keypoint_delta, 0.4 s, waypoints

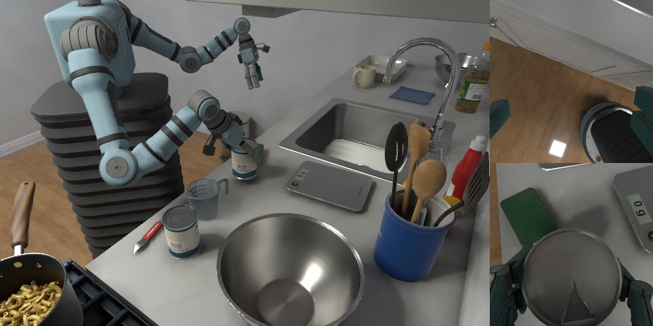R -9 501 817, 42 82 39, 68 -1 -73, 74. L 44 469 1303, 27 95 -17, -24 -11 -97, 120. Camera 596, -1 55 83, 100 2 0

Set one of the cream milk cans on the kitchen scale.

R559458496542498484499499465 L500500500
